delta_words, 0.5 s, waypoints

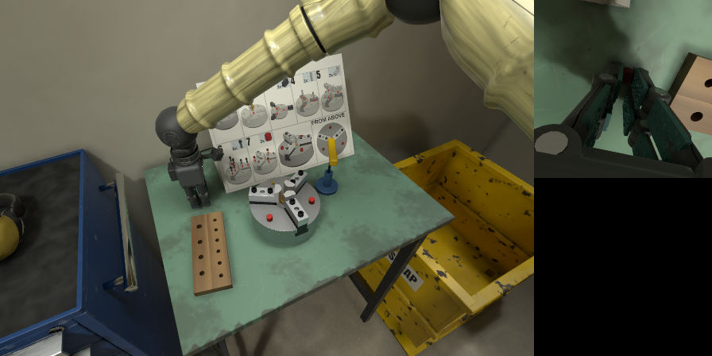R -202 559 479, -1 100 0, 22 0 -98, 12. Camera 582, -3 71 70, 100 4 0

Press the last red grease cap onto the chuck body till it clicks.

R right 38 up 72 near 4 cw 1 close 12
